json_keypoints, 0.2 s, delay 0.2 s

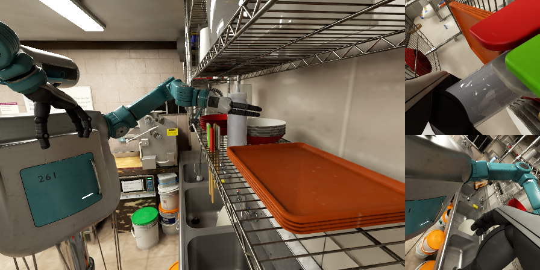R 282 -19 1666, 1 2 -100, -40 92 2, 83, tips 15 -2 124, 21 96 125, 4 96 125. L 560 429 1700, 53 81 -22, -84 55 -2, 96, tips 15 13 123, 21 -106 124, 4 -106 125. Camera 831 -160 1769, -60 76 -23, 79 62 -3
{"right": {"points": [281.0, -21.3, 1786.5, 302.1, -66.2, 1665.7, 261.3, 28.1, 1667.3], "thumb": [15.3, -2.2, 124.3], "index": [21.1, 95.5, 125.5], "middle": [4.1, 95.6, 125.4]}, "left": {"points": [495.4, 330.9, 1727.2, 511.0, 460.3, 1699.4, 608.2, 397.0, 1701.1], "thumb": [14.7, 12.5, 122.8], "index": [21.2, -105.9, 124.1], "middle": [3.8, -106.4, 125.4]}}

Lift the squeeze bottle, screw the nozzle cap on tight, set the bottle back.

{"right": {"points": [281.0, -21.4, 1786.5, 302.1, -66.3, 1665.7, 261.3, 28.1, 1667.3], "thumb": [15.6, -2.3, 124.3], "index": [21.0, 95.7, 125.5], "middle": [4.0, 95.8, 125.4]}, "left": {"points": [482.6, 312.2, 1732.1, 498.2, 441.6, 1704.3, 595.4, 378.3, 1706.1], "thumb": [14.8, 12.5, 122.8], "index": [21.0, -105.7, 124.3], "middle": [3.9, -106.6, 125.3]}}
